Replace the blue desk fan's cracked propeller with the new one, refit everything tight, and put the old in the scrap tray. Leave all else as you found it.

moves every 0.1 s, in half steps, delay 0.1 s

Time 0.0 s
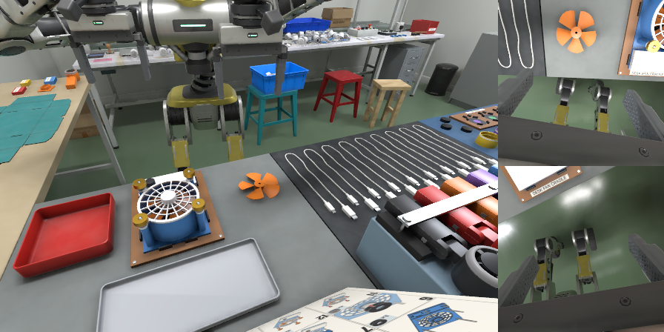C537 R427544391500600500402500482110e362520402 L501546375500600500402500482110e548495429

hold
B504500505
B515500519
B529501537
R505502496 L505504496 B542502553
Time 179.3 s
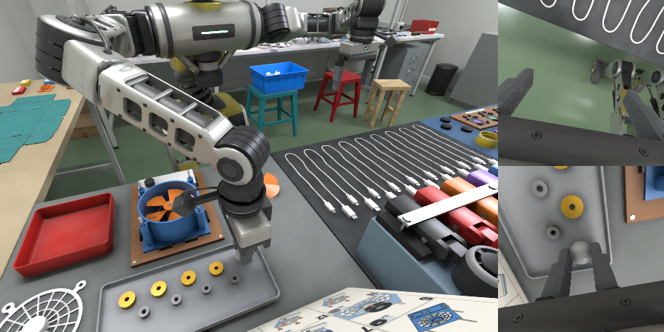C537 R497599314500600500465500594024e437520346 L580564441500600500412500453110e582530510

R497512499
hold
hold
R500502500500500500514
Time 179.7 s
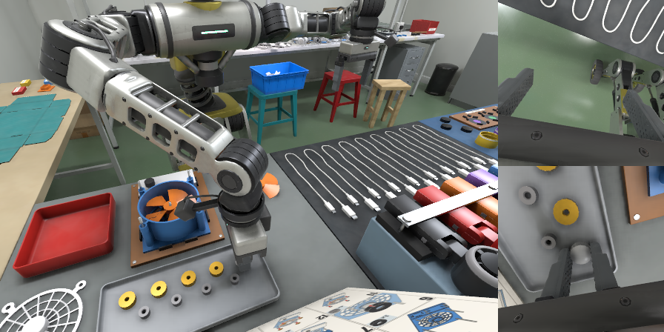C537 R497602314500600500470500595024e437521346 L580564441500600500412500453110e582530510

R500502500500500500511
hold
hold
R500484500501508497500
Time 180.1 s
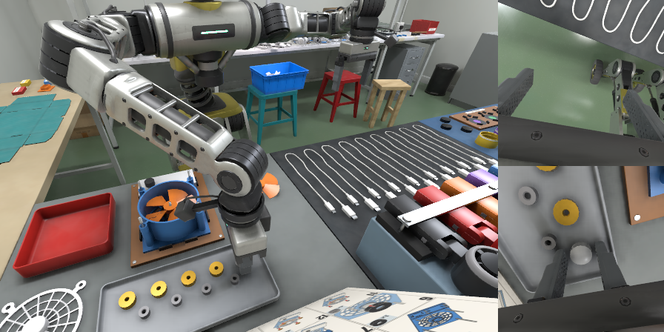C537 R497603314500600500470500595035e437521346 L580564441500600500412500453110e582530510

R501458502502520495500
R492430506502540490500
R477412517502564484500
R454414530498582481500
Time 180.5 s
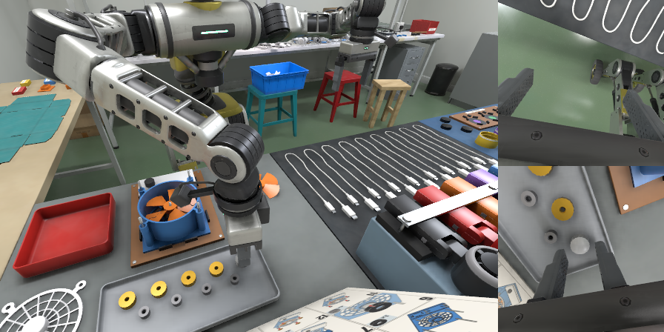C537 R496594315504600500485500599035e433516345 L580564441500600500412500453110e582530511

R430434545495588480500
R415460554493588479500e374440528
R407480557491588480500e382456536
R406496558488586483500e388498533
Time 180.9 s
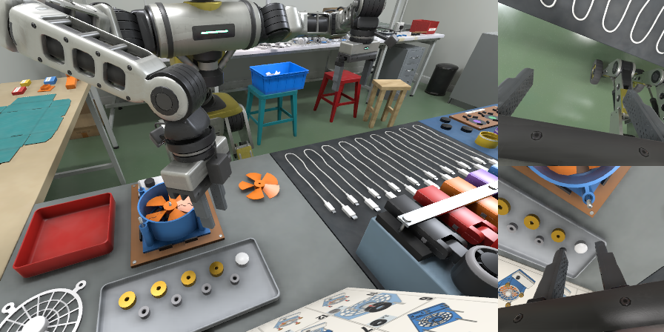C537 R483580323517598490546501589035e408502348 L580565441500600500412500453110e582530510

R407508555485584487500e393544526
R417518544484584490500e422558518
R440530527481588491500
R464532512482576495500
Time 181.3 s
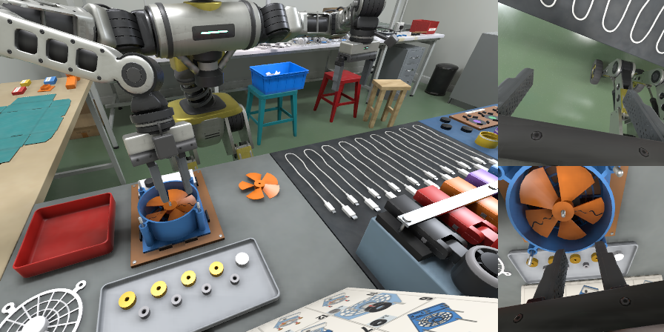C537 R464581335516594469589500545035e387507354 L579564441500600500412500453110e582530510

R484520503488542499500
R496506500496514500500
hold
R500500500
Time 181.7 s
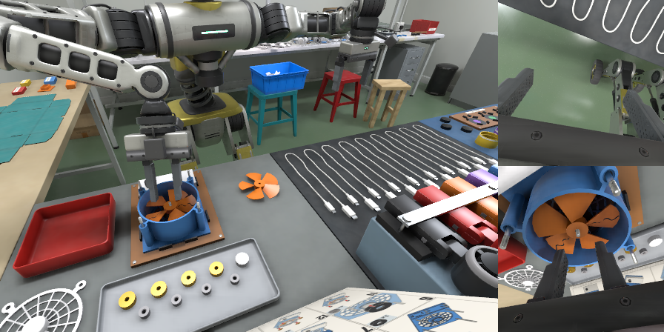C537 R459585337505590457599500512035e389510352 L580564441500600500412500453110e582530510

R500504500
R500514500
R500524500
R500530500
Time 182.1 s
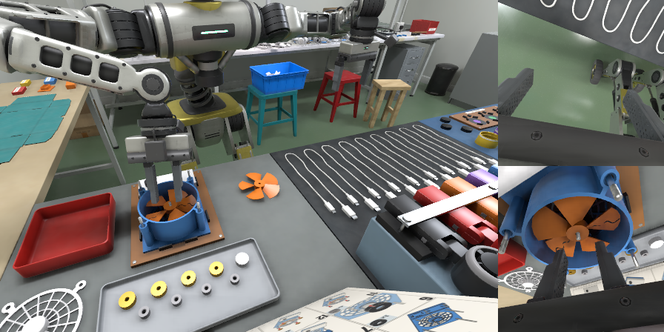C537 R459587337505590458599500512035e390511352 L580564441500600500412500453110e582530510

R500528500
R500516500
hold
hold
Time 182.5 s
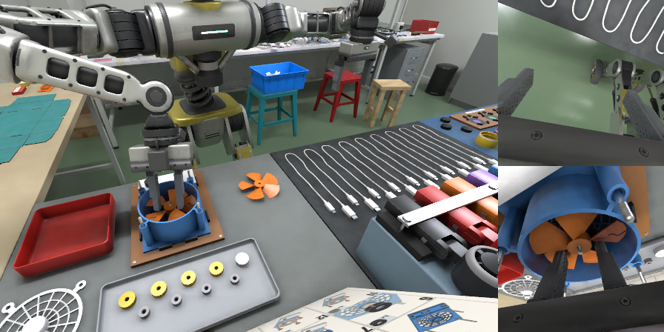C537 R459591337505590458599500512035e391513351 L580564441500600500412500453110e582530510

R500500500500500500465
hold
hold
hold
